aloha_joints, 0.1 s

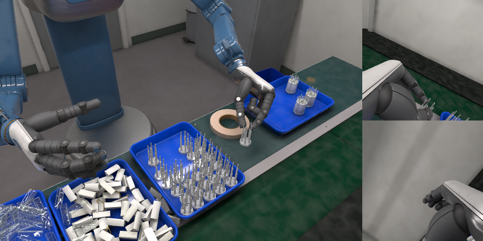R joints 9 14 9 103 86 -41 29, 785 -241 314, 34 93 12, 94 -35 7, 136, tips 21 -15 175, 30 148 177, 6 149 178, -18 150 173, -40 147 146. L joints 26 41 -39 103 10 -43 109, 842 204 133, 49 -65 -58, -80 -60 0, 3, tips 22 -47 176, 23 -78 178, 9 -64 89, -14 -60 80, -31 -59 73. Torso joints 405. Camera 1256 -335 725, -62 42 -67, 56 83 0
[0.445, 0.712, -0.678, 1.797, 0.181, -0.752, 1.902, 0.02, 0.022, -0.047, 0.176, 0.023, -0.078, 0.178, 0.009, -0.064, 0.089, -0.014, -0.060, 0.080, -0.031, -0.059, 0.073, 0.164, 0.245, 0.162, 1.800, 1.508, -0.709, 0.508, 1.00, 0.021, -0.015, 0.175, 0.030, 0.148, 0.177, 0.006, 0.149, 0.178, -0.018, 0.150, 0.173, -0.040, 0.147, 0.146, 0.405]

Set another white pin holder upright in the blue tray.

[0.463, 0.706, -0.673, 1.910, 0.153, -0.901, 1.942, 0.00, 0.022, -0.058, 0.173, 0.025, -0.068, 0.175, 0.009, -0.064, 0.089, -0.014, -0.060, 0.079, -0.030, -0.058, 0.073, 0.165, 0.246, 0.162, 1.801, 1.507, -0.709, 0.511, 1.00, 0.021, -0.015, 0.175, 0.030, 0.148, 0.177, 0.006, 0.149, 0.178, -0.018, 0.150, 0.173, -0.040, 0.147, 0.146, 0.404]
